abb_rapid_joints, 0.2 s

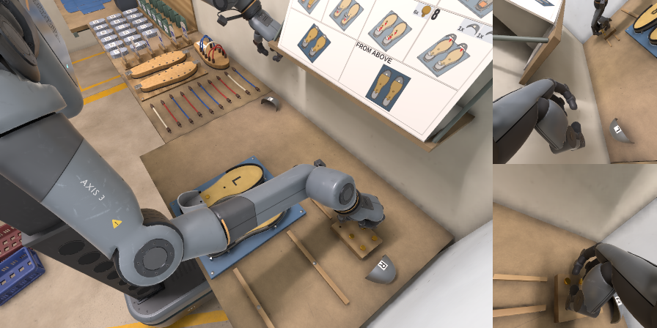R joints 5 32 -13 77 8 -47 45, 560 -447 886, -1 0 -100, 89 -46 -1, 8, tips 17 29 108, 25 63 109, 6 44 75, -13 40 66. L joints 65 50 -79 90 78 -32 -17, 653 78 1057, 21 5 -98, -37 93 -3, 12, tips 17 -26 107, 26 -66 109, 6 -44 75, -13 -40 66. Torso joints 861. Base. Camera 199 -577 1529, 27 54 -79, 86 -51 -6
T_ROB_R: MoveAbsJ [4.6,32.4,-12.8,76.8,7.9,-47.2,44.7], vmax, fine, tool0;
T_ROB_R: g_MoveTo 8.0;
T_ROB_R: Set_thumb [17.4,29.0,107.6];
T_ROB_R: Set_index [25.4,63.4,109.1];
T_ROB_R: Set_middle [5.6,43.5,74.6];
T_ROB_R: Set_ring [-13.1,40.2,66.5];
T_ROB_L: MoveAbsJ [64.6,50.4,-79.1,90.2,77.9,-32.1,-17.5], vmax, fine, tool0;
T_ROB_L: g_MoveTo 12.2;
T_ROB_L: Set_thumb [17.4,-26.4,107.3];
T_ROB_L: Set_index [25.7,-66.4,109.1];
T_ROB_L: Set_middle [5.6,-43.8,74.6];
T_ROB_L: Set_ring [-13.1,-40.4,66.2];
Set_torso [860.5];
Set_base [0.0,0.0,0.0];

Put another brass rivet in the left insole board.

T_ROB_R: MoveAbsJ [5.7,30.7,-13.4,73.4,5.9,-45.1,45.9], vmax, fine, tool0;
T_ROB_R: g_MoveTo 7.8;
T_ROB_R: Set_thumb [17.3,28.8,107.6];
T_ROB_R: Set_index [25.4,63.3,109.0];
T_ROB_R: Set_middle [5.6,43.5,74.5];
T_ROB_R: Set_ring [-13.2,40.2,66.6];
T_ROB_L: MoveAbsJ [64.5,50.5,-79.1,90.4,77.7,-32.1,-17.3], vmax, fine, tool0;
T_ROB_L: g_MoveTo 12.4;
T_ROB_L: Set_thumb [17.4,-26.6,107.3];
T_ROB_L: Set_index [25.9,-66.7,109.0];
T_ROB_L: Set_middle [5.6,-43.8,74.7];
T_ROB_L: Set_ring [-13.2,-40.4,66.3];
